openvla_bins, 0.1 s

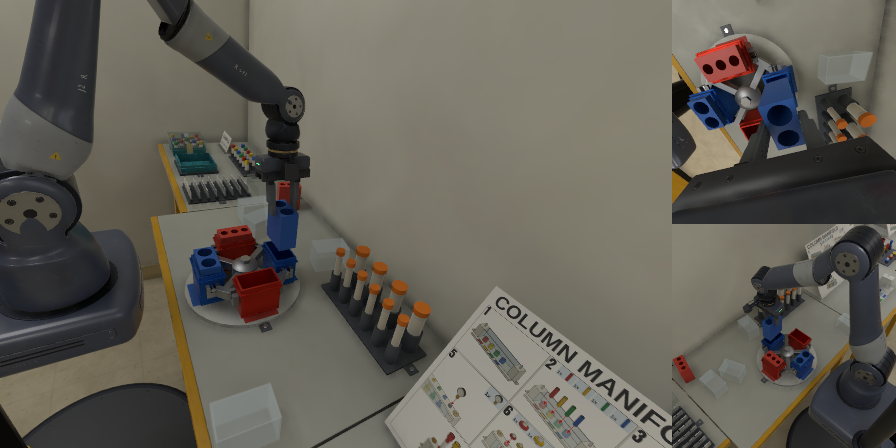R -122 -37 746, -7 91 40, 83 -17 53, 42. Base. Camera 1363, 15 -85 -50

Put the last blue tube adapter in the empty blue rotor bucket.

127 131 129 128 128 128 83 128 128 128
